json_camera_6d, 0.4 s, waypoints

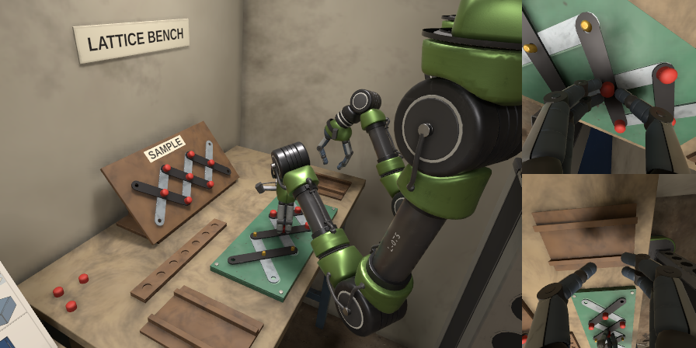R 249 -41 1196, -4 88 47, 89 25 -38, 35, tips 0 -26 145, 12 25 146, -12 26 147. L 64 144 971, -5 91 40, 8 -40 91, 16, tips 0 17 145, 12 -18 147, -12 -14 146. Base. Camera 613, 5 -88 -47
{"right": {"position": [0.249, -0.041, 1.196], "rotation": [0.453, -0.402, 0.796, 0.891, 0.246, -0.383], "gripper": 0.035, "thumb": [0.000, -0.026, 0.145], "index": [0.012, 0.025, 0.146], "middle": [-0.012, 0.026, 0.147]}, "left": {"position": [0.064, 0.144, 0.971], "rotation": [-0.995, -0.078, 0.057, 0.083, -0.400, 0.913], "gripper": 0.016, "thumb": [0.000, 0.017, 0.145], "index": [0.012, -0.018, 0.147], "middle": [-0.012, -0.014, 0.146]}, "base": [0.000, 0.000, 0.000]}

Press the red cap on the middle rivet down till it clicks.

{"right": {"position": [0.249, -0.041, 1.196], "rotation": [0.453, -0.402, 0.796, 0.891, 0.246, -0.383], "gripper": 0.035, "thumb": [0.000, -0.026, 0.145], "index": [0.012, 0.024, 0.147], "middle": [-0.012, 0.025, 0.147]}, "left": {"position": [0.063, 0.138, 0.968], "rotation": [-0.995, -0.078, 0.057, 0.085, -0.430, 0.899], "gripper": 0.017, "thumb": [0.000, 0.016, 0.145], "index": [0.012, -0.016, 0.147], "middle": [-0.012, -0.015, 0.146]}, "base": [0.000, 0.000, 0.000]}
